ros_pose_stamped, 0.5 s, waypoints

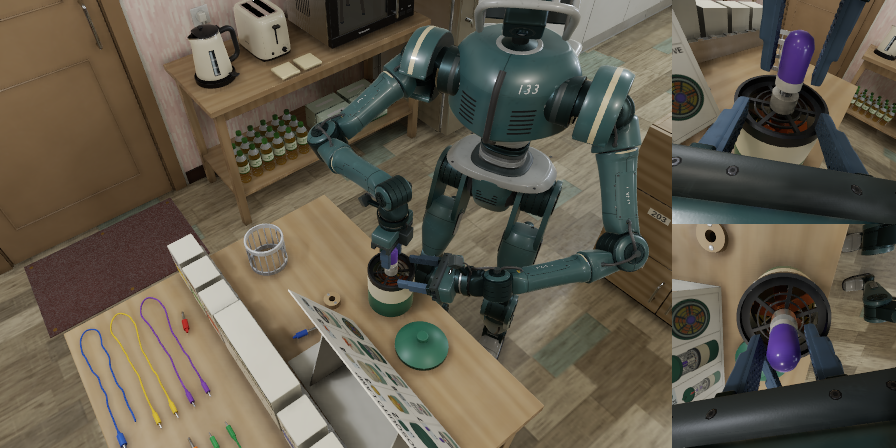R 454 -91 974, 0 0 -100, -100 2 0, 42. L 449 -46 938, 12 -96 -25, -99 -12 0, 71. Base. Camera 1155 267 1944, -55 -40 -73, -53 84 -6
right_pose: {position: {x: 0.4543, y: -0.0905, z: 0.9743}, orientation: {x: 0.700, y: -0.714, z: 0.002, w: 0.001}}
right_gripper: {position: 0.0423}
left_pose: {position: {x: 0.4491, y: -0.0460, z: 0.9380}, orientation: {x: 0.590, y: -0.524, z: 0.460, w: 0.407}}
left_gripper: {position: 0.0707}
base: {forward: 0.0000, left: 0.0000, turn_left: 0.000}

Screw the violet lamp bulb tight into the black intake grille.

right_pose: {position: {x: 0.4543, y: -0.0902, z: 0.9745}, orientation: {x: 0.972, y: -0.237, z: 0.002, w: 0.001}}
left_pose: {position: {x: 0.4485, y: -0.0446, z: 0.9320}, orientation: {x: 0.595, y: -0.526, z: 0.453, w: 0.405}}
left_gripper: {position: 0.0708}
base: {forward: -0.0003, left: 0.0000, turn_left: 0.000}
